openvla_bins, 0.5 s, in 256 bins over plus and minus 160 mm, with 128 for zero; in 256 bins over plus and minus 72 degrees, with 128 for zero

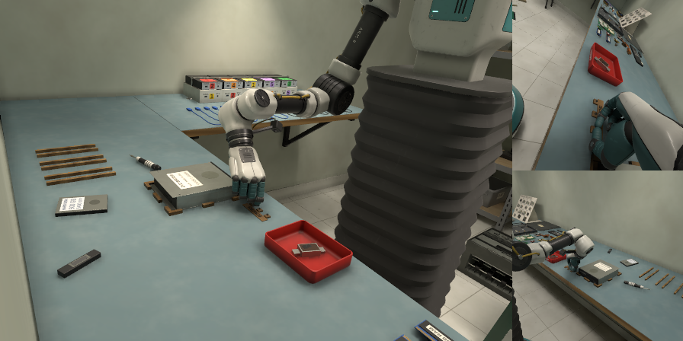R -12 82 875, -7 93 35, 34 36 -87, 0, tips 18 39 106, 20 53 108, 6 44 68, -9 40 60, -20 38 54. Base. Camera 1226, 9 -91 -40

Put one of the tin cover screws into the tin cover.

128 120 124 128 128 128 0 128 128 128 128 128 128 128 128 128 128 128 128 128 128 128 128 128 128
